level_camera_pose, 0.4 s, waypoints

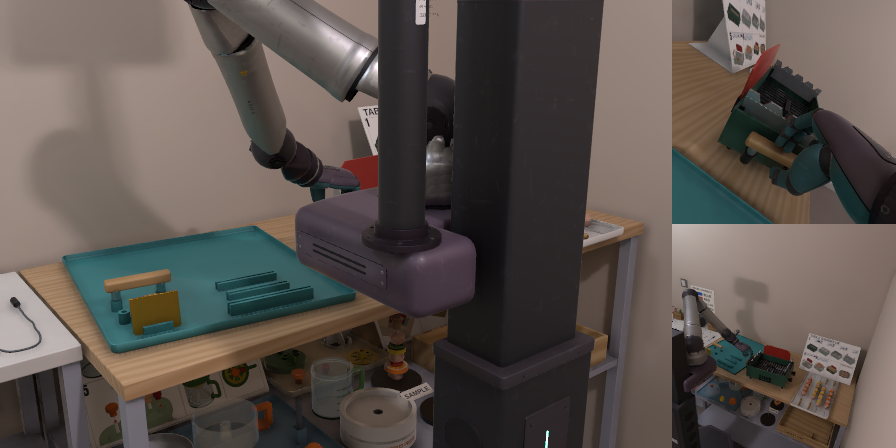R 0 393 1354, 16 95 26, 75 -29 60, 28, tips 15 25 124, 24 69 125, 6 67 126, -10 40 65, -21 39 59. Base. Camera 520, 0 29 96, 100 1 0
R500598589516595526575471560028t500500500i500500500m500500500r500500500l500500500 B500500500

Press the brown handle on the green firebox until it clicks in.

R498588587515596525575473560028t500501500m500501499r500501499l500500501
